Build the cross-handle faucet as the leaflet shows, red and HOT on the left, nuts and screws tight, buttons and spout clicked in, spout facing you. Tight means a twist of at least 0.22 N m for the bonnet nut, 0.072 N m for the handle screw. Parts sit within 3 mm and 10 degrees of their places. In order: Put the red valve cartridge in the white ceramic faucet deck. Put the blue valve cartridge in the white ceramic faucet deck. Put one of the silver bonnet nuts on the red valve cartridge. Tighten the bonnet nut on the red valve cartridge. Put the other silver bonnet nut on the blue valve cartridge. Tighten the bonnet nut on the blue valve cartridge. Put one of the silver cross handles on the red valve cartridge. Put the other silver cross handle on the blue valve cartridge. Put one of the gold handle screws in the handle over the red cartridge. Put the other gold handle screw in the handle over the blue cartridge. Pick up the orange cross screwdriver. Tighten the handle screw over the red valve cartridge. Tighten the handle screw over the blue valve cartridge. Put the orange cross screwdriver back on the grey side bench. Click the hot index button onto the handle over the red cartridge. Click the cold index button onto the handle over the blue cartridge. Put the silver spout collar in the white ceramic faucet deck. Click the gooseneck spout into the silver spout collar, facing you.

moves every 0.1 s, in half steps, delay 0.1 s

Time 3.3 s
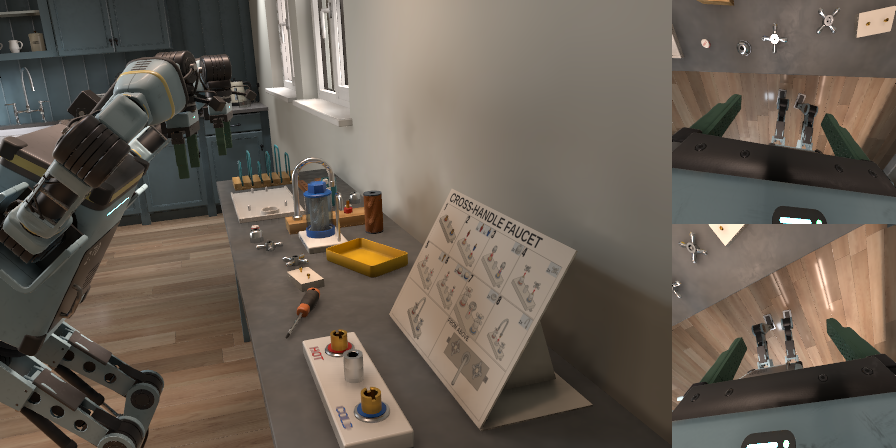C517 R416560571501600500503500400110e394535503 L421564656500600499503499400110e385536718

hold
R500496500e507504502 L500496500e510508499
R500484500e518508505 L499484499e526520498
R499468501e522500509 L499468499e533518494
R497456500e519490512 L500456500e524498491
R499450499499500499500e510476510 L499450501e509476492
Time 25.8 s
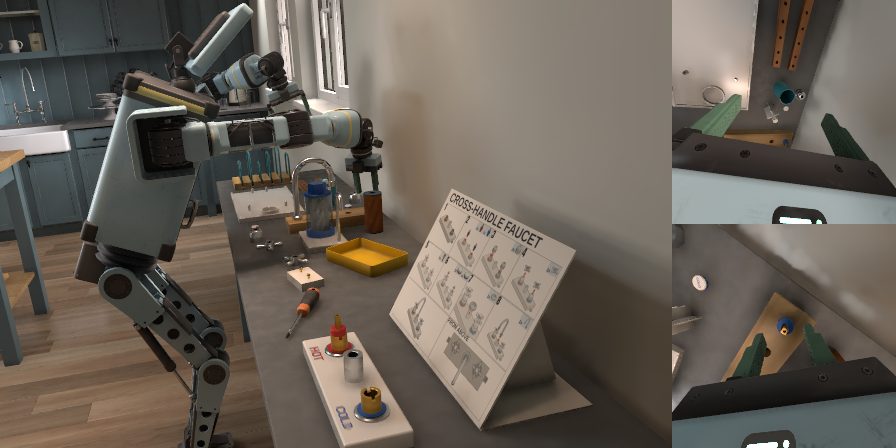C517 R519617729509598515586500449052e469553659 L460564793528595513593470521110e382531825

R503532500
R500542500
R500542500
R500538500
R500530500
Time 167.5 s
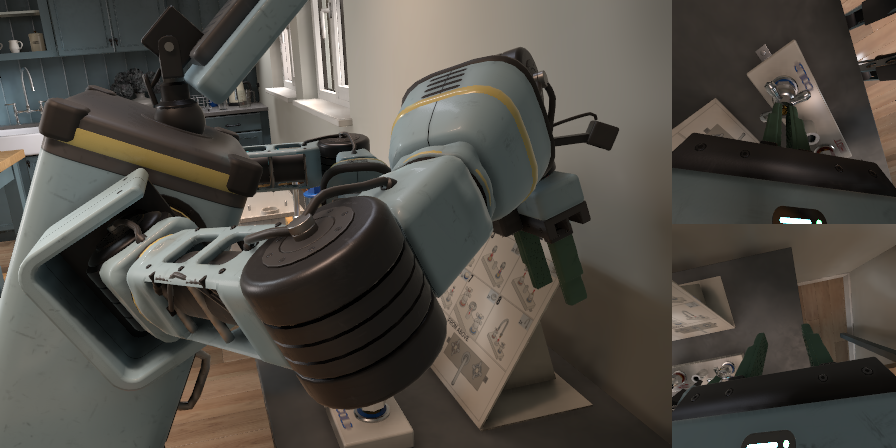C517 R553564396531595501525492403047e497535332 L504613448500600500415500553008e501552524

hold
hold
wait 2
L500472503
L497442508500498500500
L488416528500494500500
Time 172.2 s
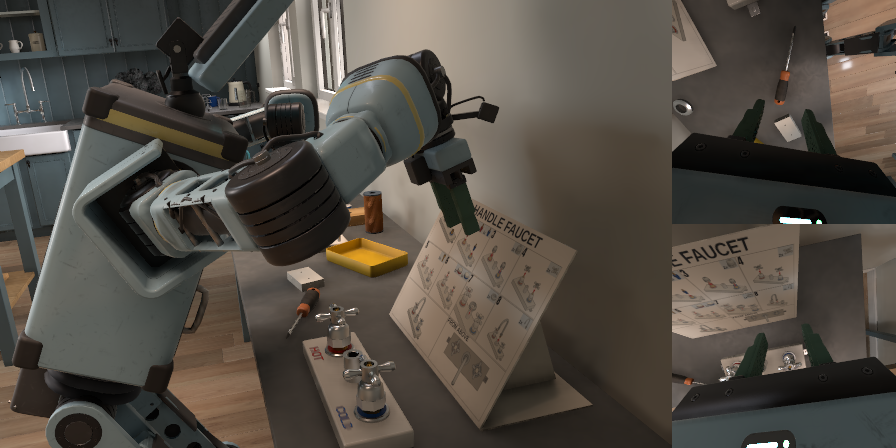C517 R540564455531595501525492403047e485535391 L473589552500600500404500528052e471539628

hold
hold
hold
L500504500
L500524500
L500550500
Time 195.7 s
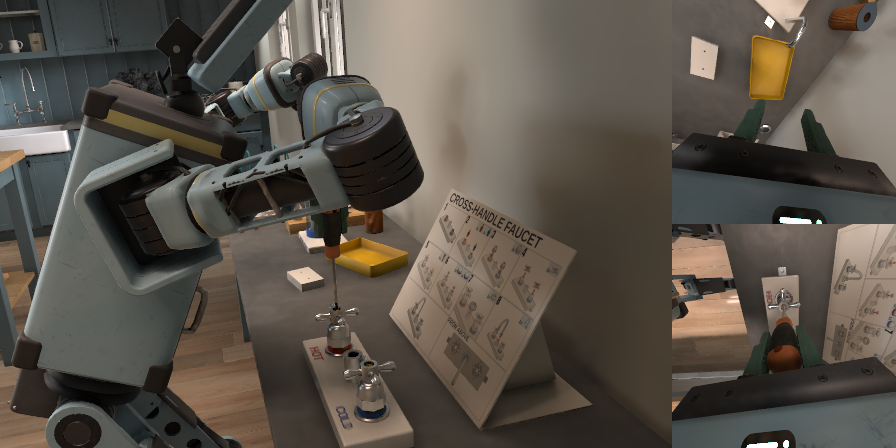C517 R492577497500600501598500517033e507530421 L499565627528595513577470556051e423538659

R501510499499614501500e492480497
R501510499500614500500e493486498
R500510497500614500500e490482495
R500510497500614500500e490482495
R500510497500612500500e490482495
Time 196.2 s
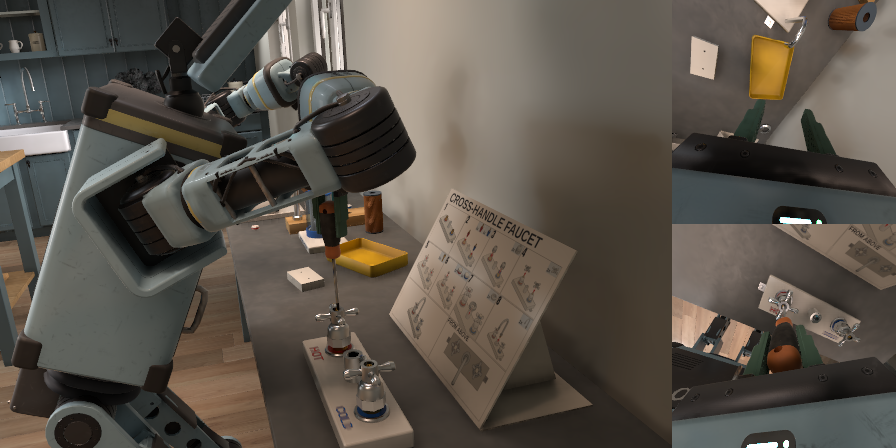C517 R492577497500600501562500422033e505524420 L499565627528595513577470556051e423538659

R501510499499612501500e490478498
R500510500499614501500e492480497
R499510499500614500500e490482498
R499510499500614500500e487478495
R499510499500614500500e487476498
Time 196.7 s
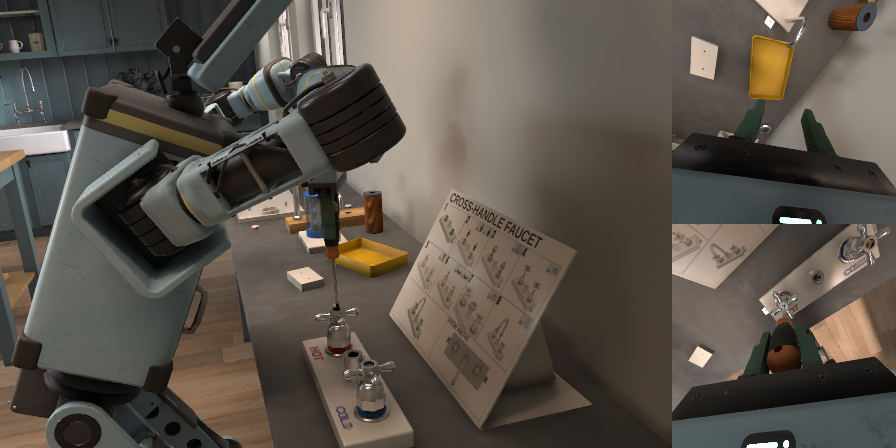C517 R492578497500600500462500407033e501517420 L499565627528595513577470556051e423538659

R499510499500610500500e489480500
R500510500500588500500e490482498
R500508500500564500500e493486501
R500508500500536500500e497494500
hold
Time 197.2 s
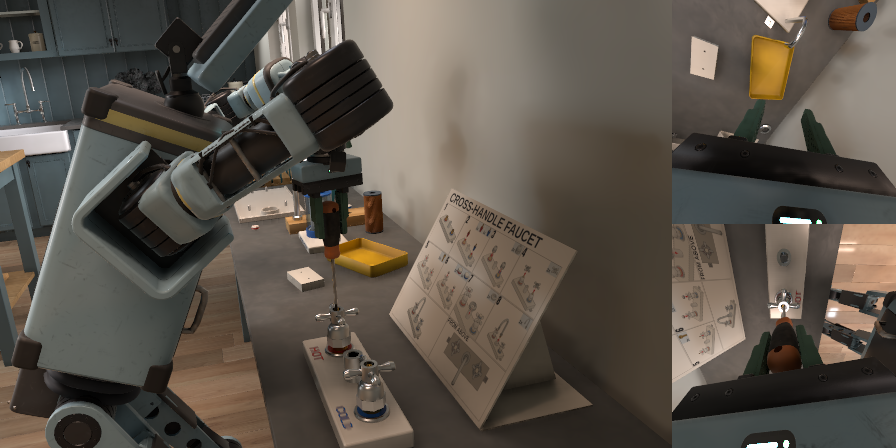C517 R492578497500600500407500462033e499512420 L499565627528595513577470556051e423538659

hold
hold
R500500500
R500492500
R500490500500490500500
R500494500500472500500
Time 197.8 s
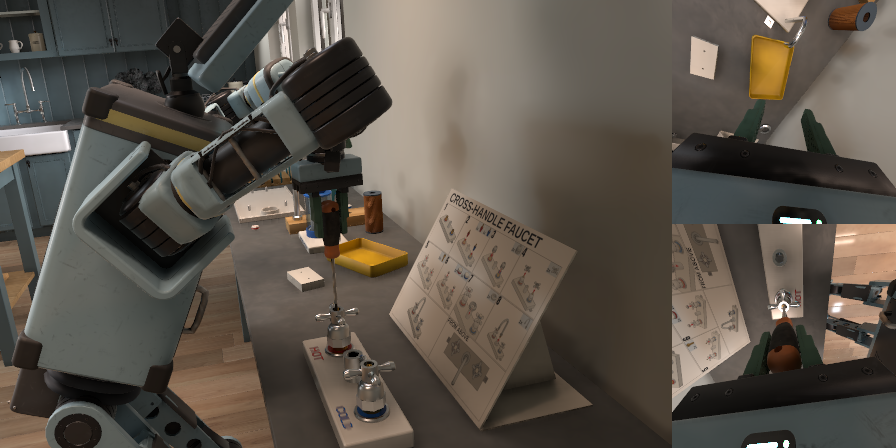C517 R492577497500600500407500463033e499512420 L499565627528595513577470556051e423538659

R500500500500436500500
R503500500501404499500e511522498
R503500500501390501500
R500500500500388500500
R501502501500386500500e513522502
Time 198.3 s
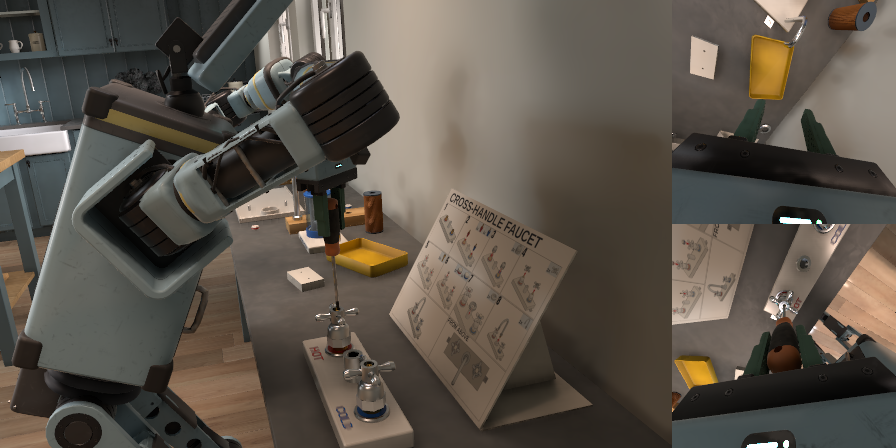C517 R492576497500600501459500409033e502519419 L499565627528595513577470556051e423537659

R501500501500386500500
R500500503500386500500
R500500503500386500500
R499500501500386500500e511522503
R499500501500388500500
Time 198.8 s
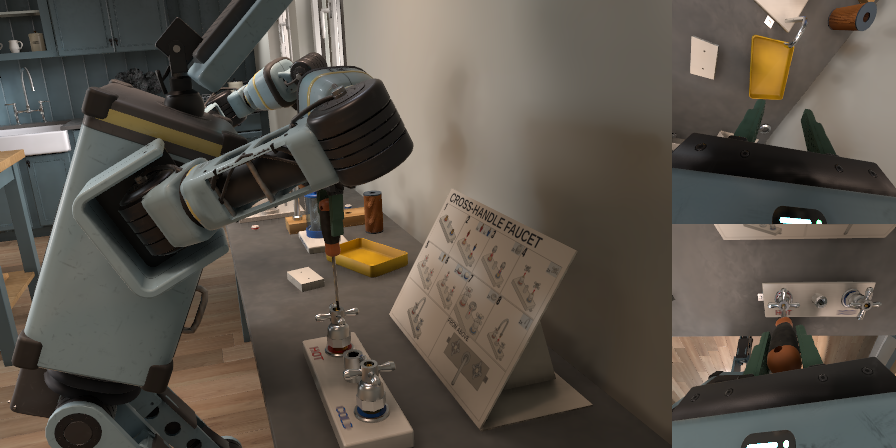C517 R492576497500600500562500421033e506525421 L499565627528595513577470556051e423538659

R499500501500388500500e511522506
R500500500500386500500
R500500500500386500500e508520503
R499502501500386500500
R499500501500386500500
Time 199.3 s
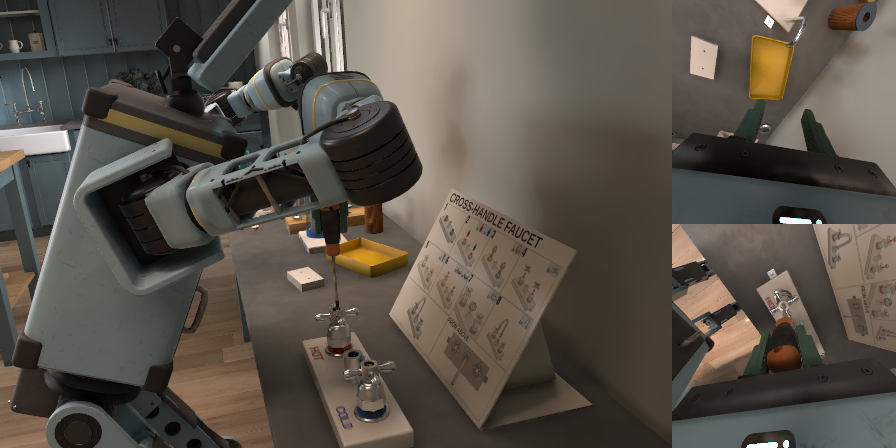C517 R492576497500600500598500518033e508532422 L499566627527595513577470556051e423538659

R497500500500386500500e510522505
R499500499501386501500
R499500499501386501500e505520506
R499502499500386500500
R500500500501390499500
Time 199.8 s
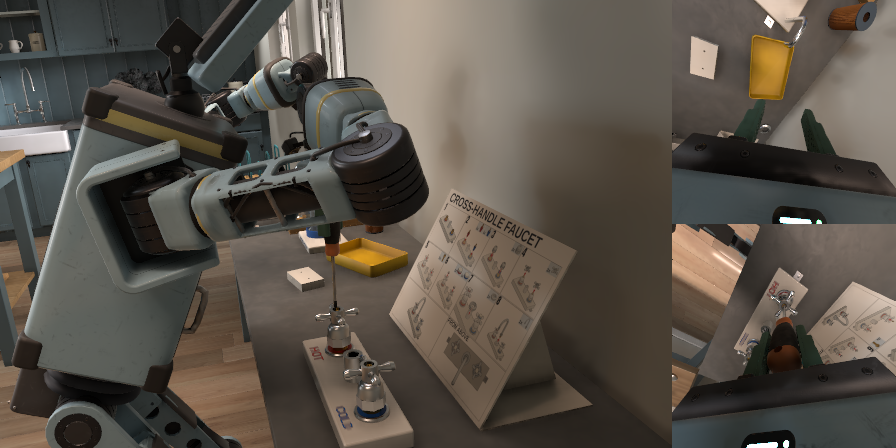C517 R491576497500600500530500595033e511538424 L499566627528595513577470556051e423538659

R500500500500412500500
R499500499500436500500e501506501
R500500500500460500500
R500500500500480500500e497490497
R500508500500492500500
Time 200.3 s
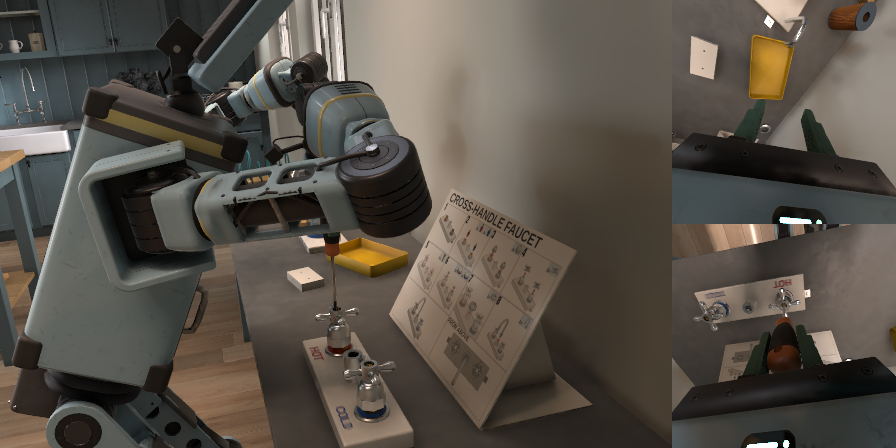C517 R491576497500600500467500594033e511540424 L499565627528595513577470556051e423538659

R500514500500502500500e496492490
R500512500500528500500e496490493
R500510500500556500500e496490496
R501510501500582500500e496488496
R501510501500602500500e495484494
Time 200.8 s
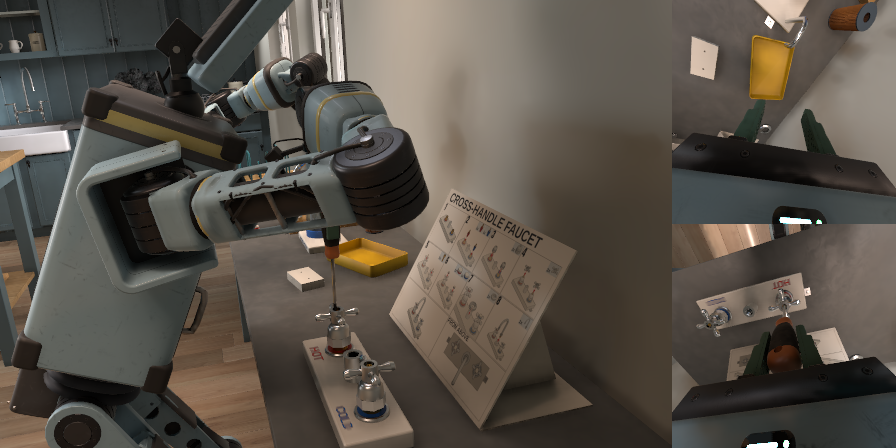C517 R491577497500600500493500600033e510536423 L499565627528595513577470556051e423538659

R501510501500612500500e495484494
R501510501500614500500e493486493
R503510500500614500500e492482491
R503510500500614500500e492482491
R503510500500612500500e492482494
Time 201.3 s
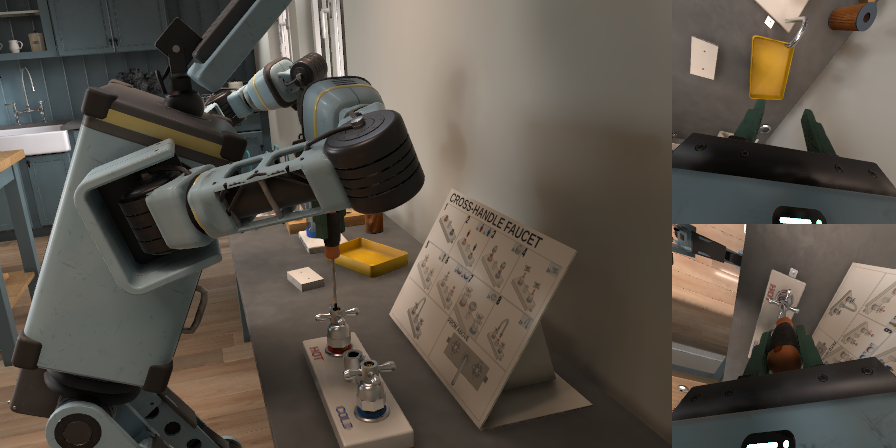C517 R492578497499600500583500556033e508531422 L499566627528595513577470556051e423538659

R501510499499612499500e493482495
R501510499499610499500e496490496
R501510499500606500500e497498497
R501510499500606500500e494490497
R501510499500610500500e490480495
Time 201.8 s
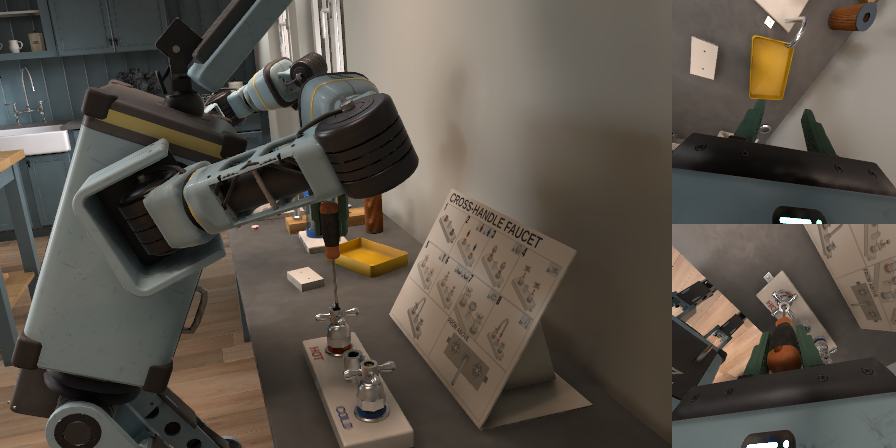C517 R492578497500600501591501458033e506526421 L499565627528595513577470556051e423538659

R501510499500614500500
R501510499500614500500
R500510497500612500500
R500510497500612500500e489480497
R500510497499614501500e487474501
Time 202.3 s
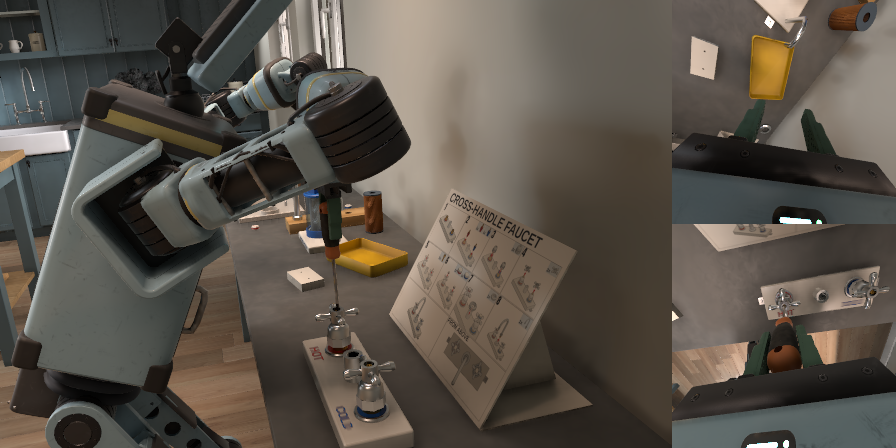C517 R492578497500600501509501400033e503521419 L499565627528595513577470556051e423538659

R499510499499614501500e489476502
R499510499499614501500e489476502
R499510499499612501500e489476502
R499510499500594500500
R499510499500570500500
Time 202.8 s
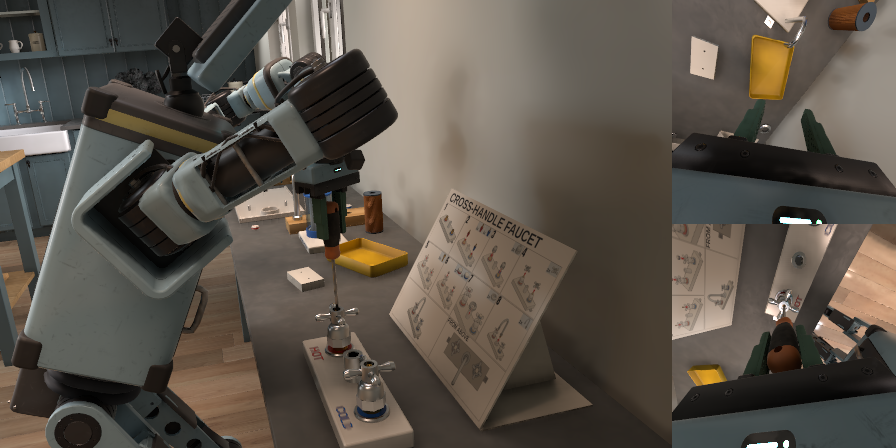C517 R492578497500600501418500442033e500514420 L499565627528595513577470556051e423537659

R500510500500540500500
R500510500500516500500
hold
hold
R500500500
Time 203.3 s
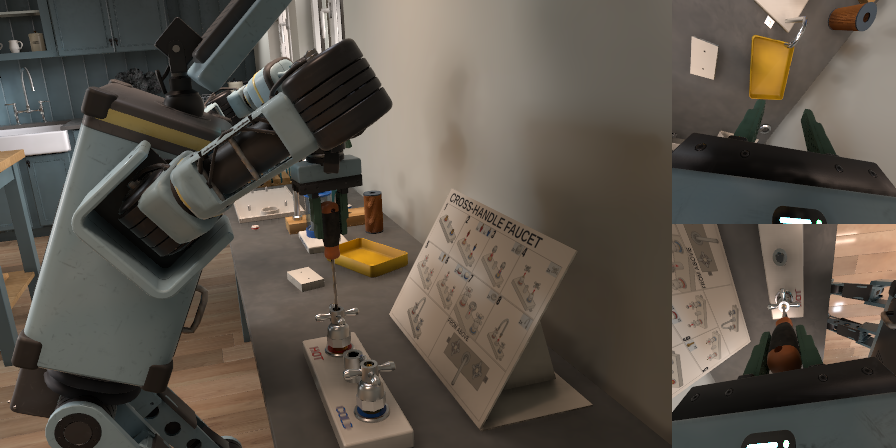C517 R492578497500600501407500464033e499513420 L499565627528595513577470556051e423537659

R500492500500498500500
R500490500500490500500
R501494501500474500500
R501500501500436500500
R503500500500402500500e511522498
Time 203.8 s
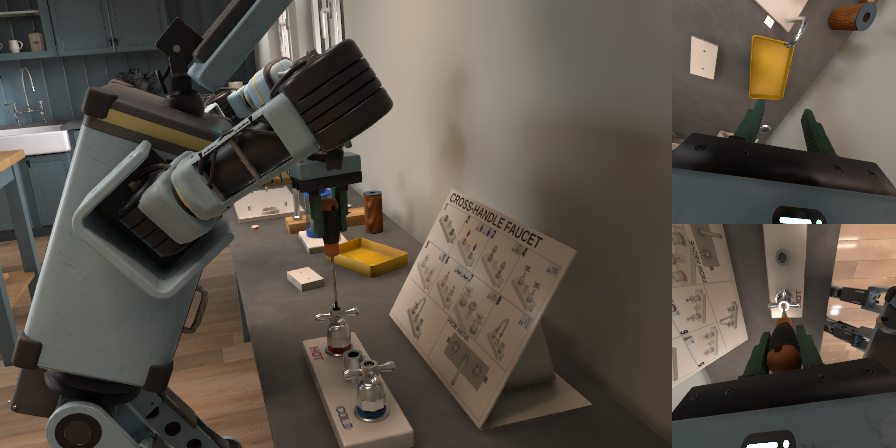C517 R492576497500600501414501450033e500514420 L499565627528595513577470556051e423537659

R501500499500390500500
R500500500500388500500
R501500501500386500500e513522502
R501500501500386500500
R500500503500388500500
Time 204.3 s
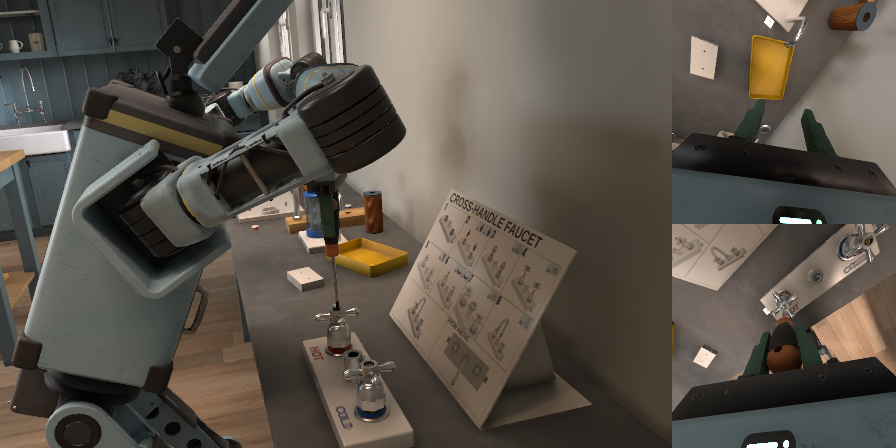C517 R492576497500600501501501400033e503521420 L499565627528595513577470556051e423538659

R500502503500388500500e514526503
R500500500500386500500
R499500501500386500500e511522506
R499500501500386500500
R499500501500386500500e510520507
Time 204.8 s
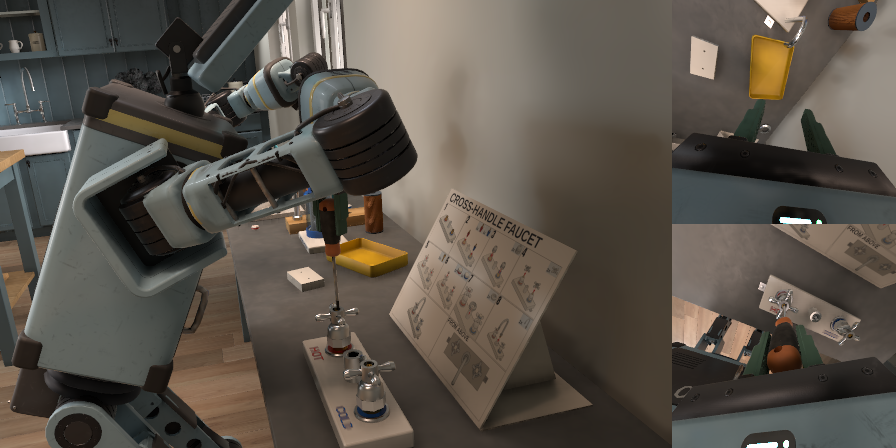C517 R492576497500600501589501454033e507528421 L499565627528595513577470556051e423538659

R499502501500386500500
R499500501500386500500
R497500500500386500500e508518506
R499500499500386500500
R500500500501386499500
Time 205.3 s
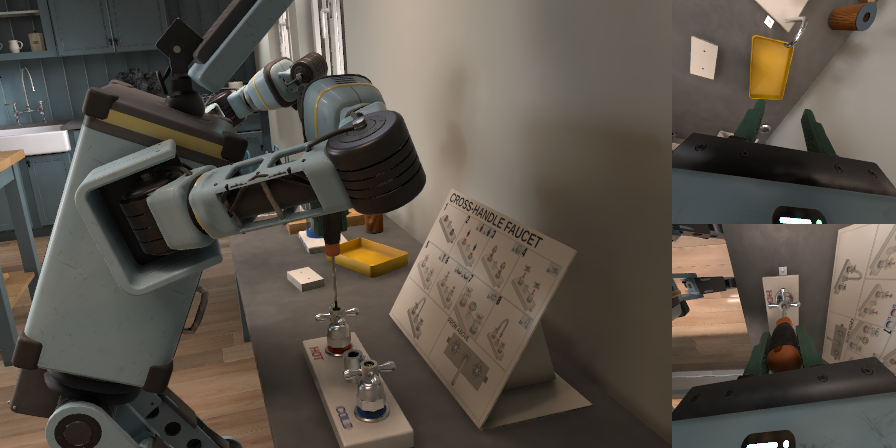C517 R492576497500600500582500558033e509534423 L499565627528595513577470556051e422537659

R500502500501386501500
R499500499500386500500e507522505
R499500499500392500500
R499500499500412500500
R500500500500436500500e503508503
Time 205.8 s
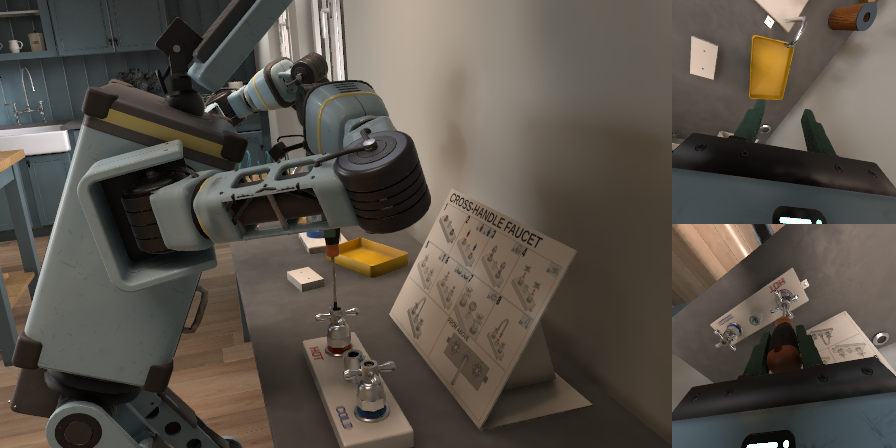C517 R491576497500600500491500600033e511541424 L499565627528595513577470556051e423537659

R500500500500460500500
R500500500500480500500e497490497
R500508500500492500500e496490490
R500516500500502500500e496492493
R500512500500526500500e496490493
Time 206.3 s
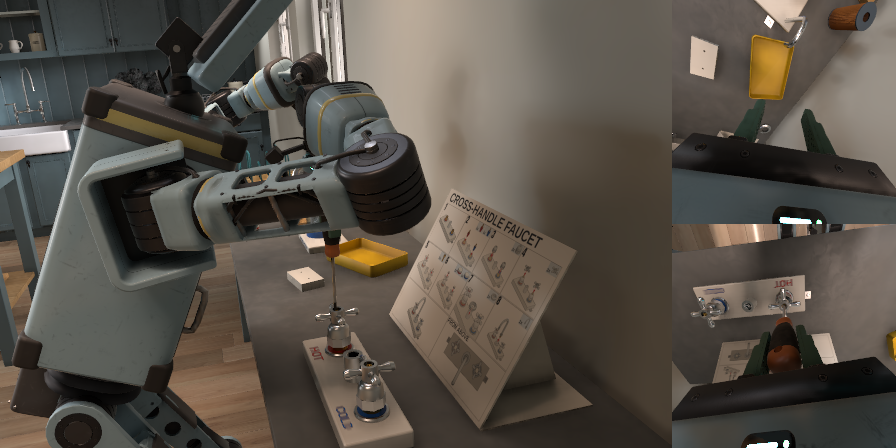C517 R491578497500600500465500594033e511539424 L499565627528595513577470556051e423537659

R500510500500554500500
R501510501500584500500
R501510501500604500500
R501510501500612500500e495482494
R501510501500612500500e492480491
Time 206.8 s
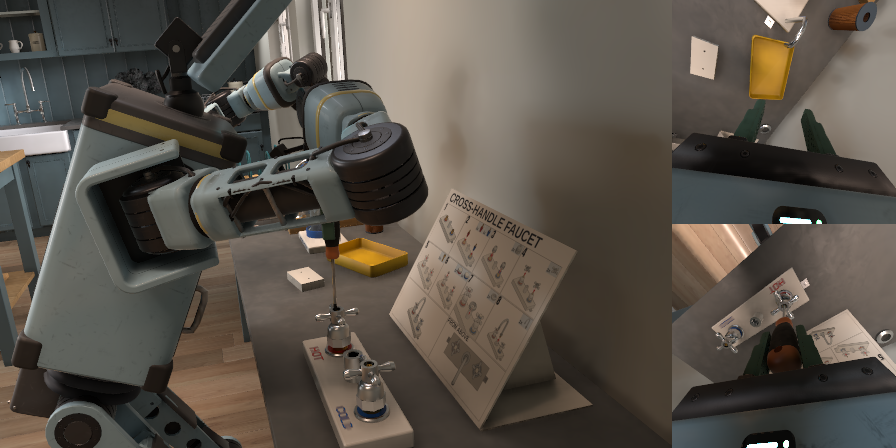C517 R491578497500600500533500594033e509534423 L499565627528595513577470556051e423538659

R501510501500612500500e492480494
R503510500501614499500e492482494 Le497498500
R503510500501614499500e492484497
R503510500500614500500e492482494
R503510500500610500500e495490494
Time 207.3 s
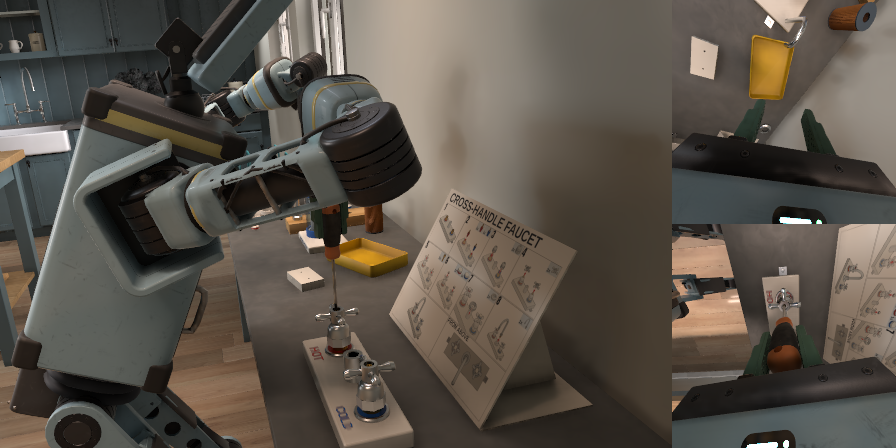C517 R492578497499600500598501517033e507528421 L499565627528595513577470556051e422537659

R501510499499606499500e499498499
R501510499499606499500e496490498
R503510497500610500500e490482495
R503510497500614500500e489480494
R500510497499614499500
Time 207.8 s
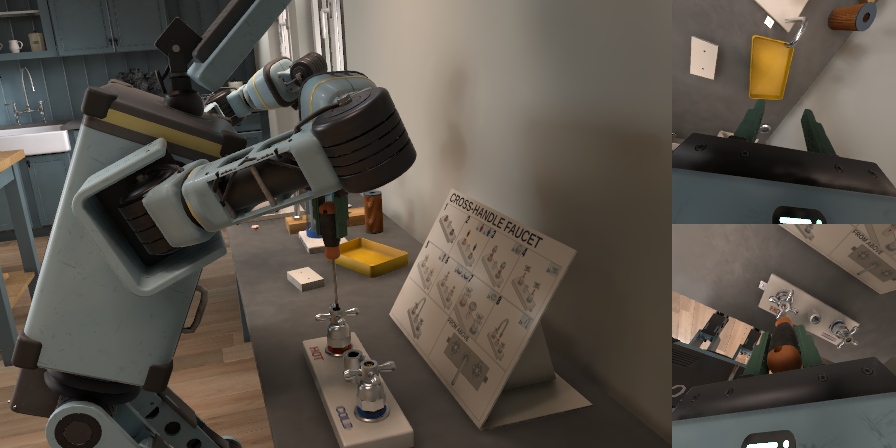C517 R492578497499600501566501425033e505524420 L499565627528595513577470556051e422537659

R500510497499612499500
R500510497499612499500e490480498
R500510497499614501500e489476500
R500510497499614501500e489476502
R499510499499614501500e489476502
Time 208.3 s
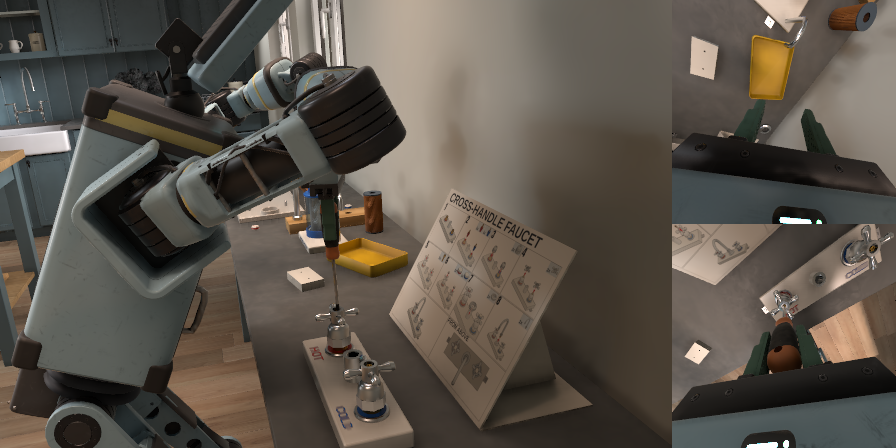C517 R492578497500600501466501406033e502518419 L499565627528595513577470556051e422537659

R499510499499612501500e489478502
R499510499500594500500
R499510499500570500500
R500510500500540500500
R500510500500516500500
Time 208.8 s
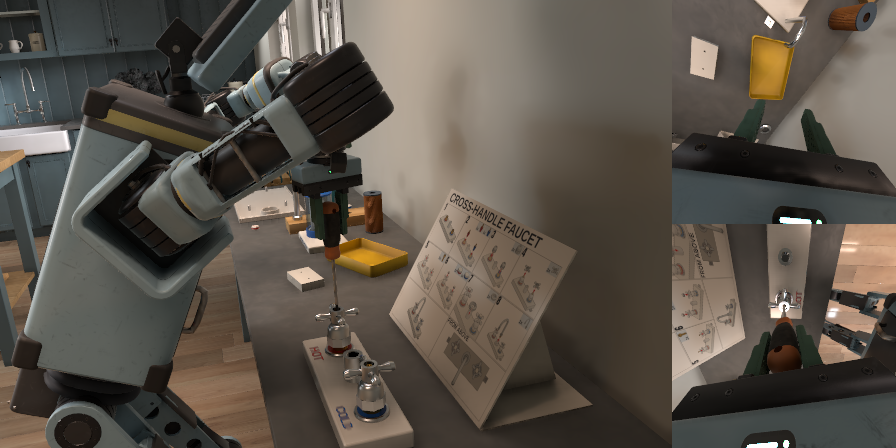C517 R492578497500600501408500462033e499513420 L499565627528595513577470556051e423537659

hold
hold
R500500500
R500492500500498500500
R500490500500488500500
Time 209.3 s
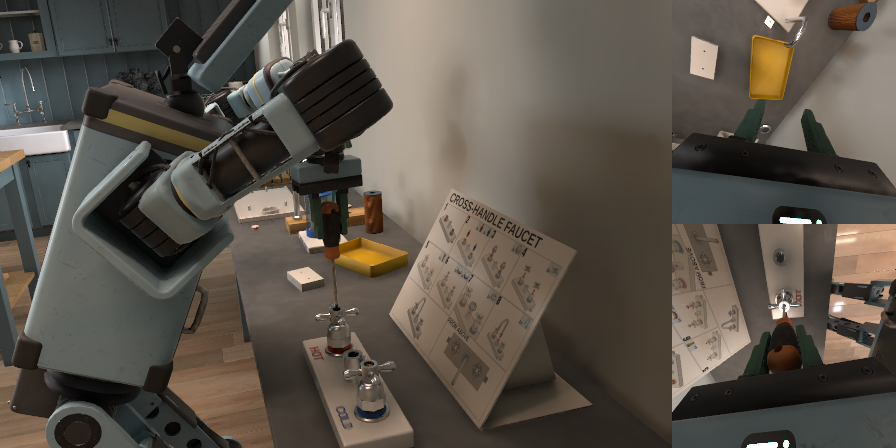C517 R492577497500600501407500464033e499513420 L499565627528595513577470556051e423537659

R500494500500472500500
R500498500500438500500
R503500500500406500500e511520500
R503502500500390500500
R501500501500386500500
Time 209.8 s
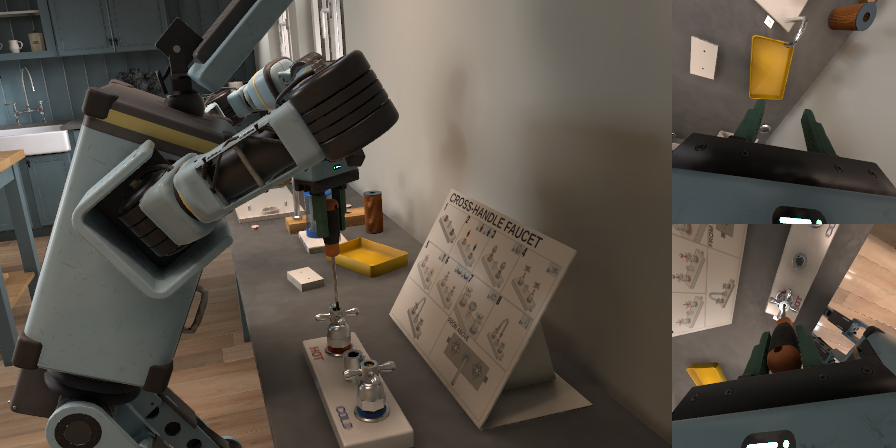C517 R492577497500600501449501414033e501517419 L499565627528595513577470556051e423537659

R500500503500386500500e514524503
R501500501500386500500
R500500500500386500500
R499502501500388500500e511522503
R499502501500388500500
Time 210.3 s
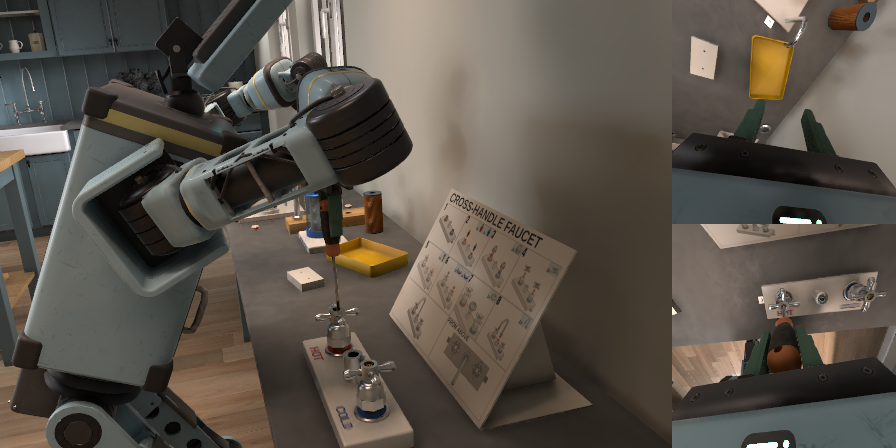C517 R492577497500600501552501415033e505524420 L499565627528595513577470556051e423537659

R499500501500386500500
R500500503500386500500e510518505
R500500500500386500500
R499500501500386500500
R499500501500386500500
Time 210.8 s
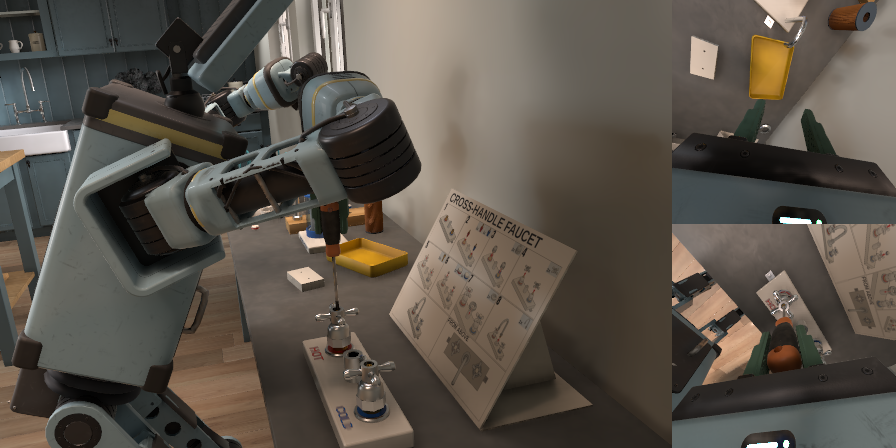C517 R492577497500600500600500507033e508531422 L499565627528595513577470556051e423537659

R499500501500386500500e508518506
R499500499500386500500
R499500499501386499500
R499500499500386500500
R499500499500386500500e507522507
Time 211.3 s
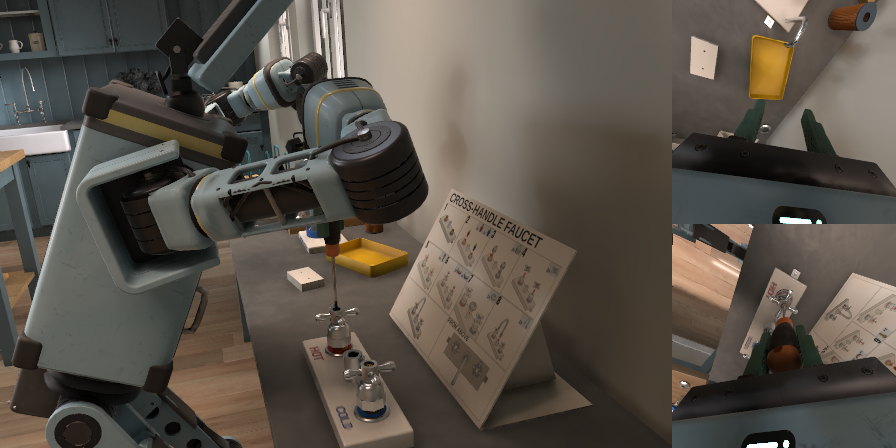C517 R492576497500600500540500592033e510537424 L499565627528595513577470556051e423537659

R499500501501392501500
R500500500500412500500
R500500500500436500500e503508500
R499500499500460500500
R500502500500480500500e497492494
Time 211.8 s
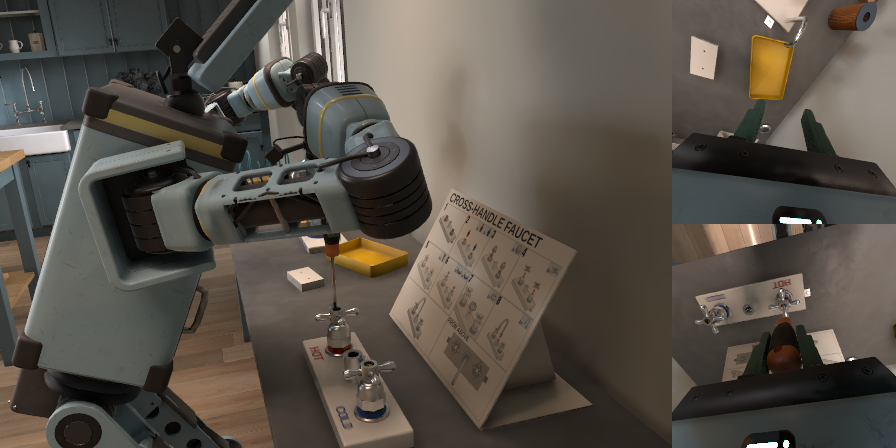C517 R491576497500600500468500595033e511541425 L499565627528595513577470556051e423537659

R500510500500492500500
R500514500500502500500e496490493
R500512500500526500500e496490490
R500510500500556500500e496490493
R501510501500584500500e496488493
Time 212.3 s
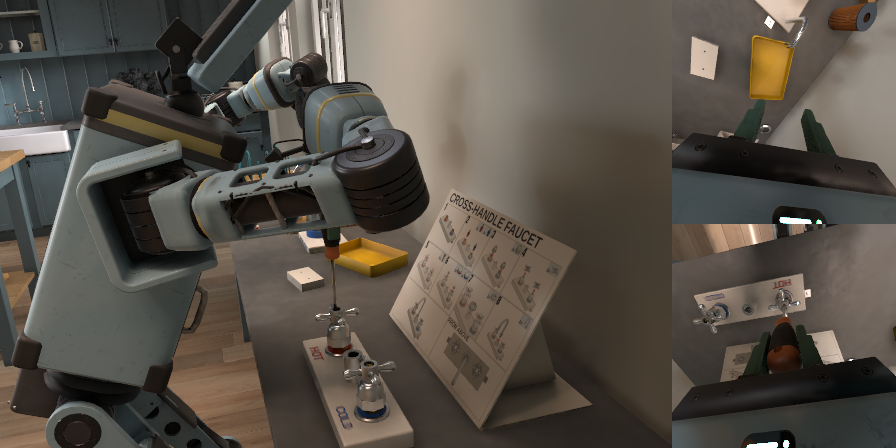C517 R491578497500600500485500599033e510537423 L499565627528595513577470556051e422537659

R501510501500602500500e496488493
R501510501500610500500e495484494
R501510501500614500500e495484494
R503510500500614500500e492482494
R503510500500614500500e493484495
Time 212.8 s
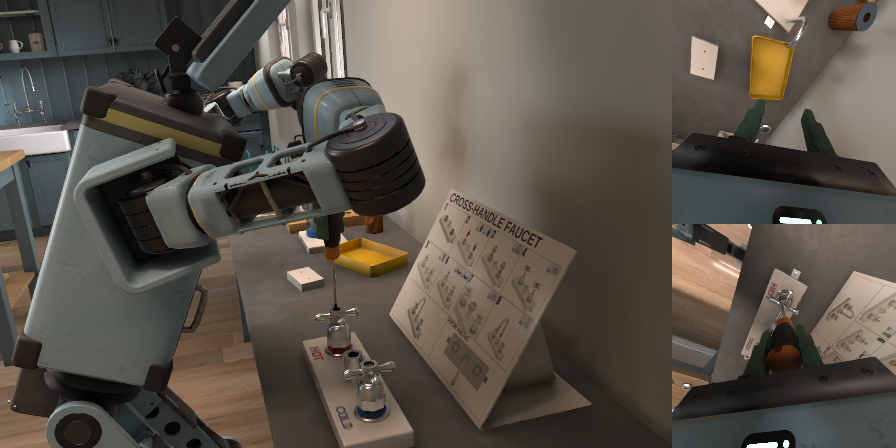C517 R492578498500600500576500565033e508532422 L499565627528595513577470556051e422537659

R503510500500614500500e492482494
R501510499500612500500e490480495
R501510499500608500500e495492494
R501510499499606499500e497494497
R501510499499608499500e496490498
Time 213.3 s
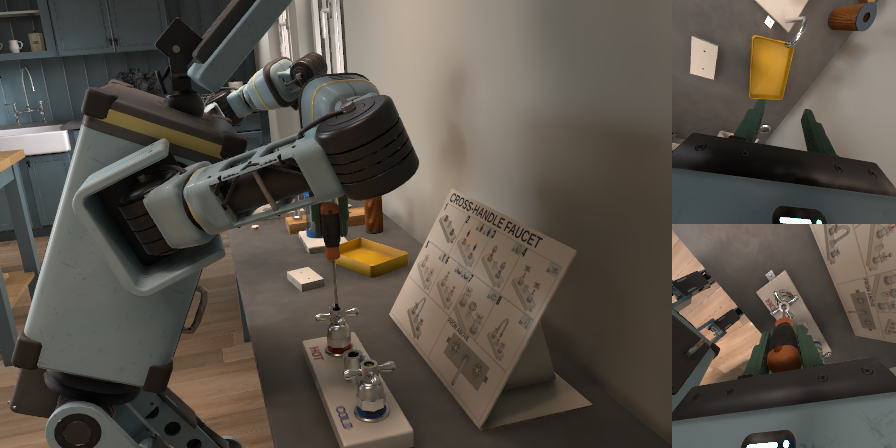C517 R492578497500600501595501468033e506527421 L499565627528595513577470556051e423537659

R501510499500610500500e492484497
R501510499500612500500e492482497
R501510499500614500500e490480495
R501510499500614500500
R501510499500614500500
